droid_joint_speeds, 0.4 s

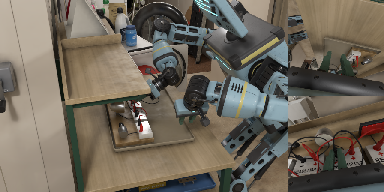R joints 136 15 -118 113 32 -78 -66, 593 -34 68, 87 3 -49, 3 -100 1, 10. L joints 150 74 -108 106 126 -82 -59, 457 330 156, 0 -50 -86, 100 0 0, 28. Torso joints 348. Base. Camera 803 1339 814, -16 -87 -46, -98 20 -2

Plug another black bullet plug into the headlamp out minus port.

[-0.06, -0.02, -0.02, -0.05, -0.02, 0.02, 0.01, 1.00, 0.00, -0.01, 0.00, -0.01, 0.00, 0.00, 0.00, 0.75, 0.000, 0.000, 0.000, 0.000]
